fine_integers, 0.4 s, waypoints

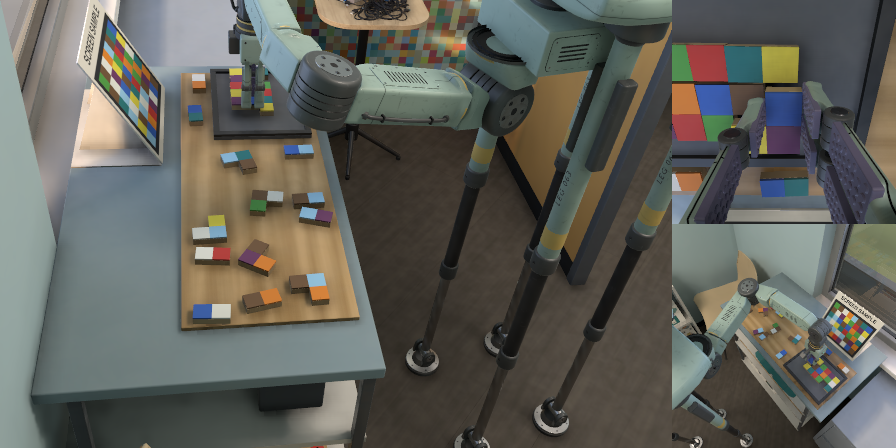R 578 -310 65, 0 0 -100, 21 98 0, 27. Base. Camera 943 936 879, -32 -68 -66, -93 35 9
57777,-30961,6461,3319,31224,-43,2681,0,0,0

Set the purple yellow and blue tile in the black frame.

57572,-31104,5368,3318,31220,-45,1721,2,-1,0
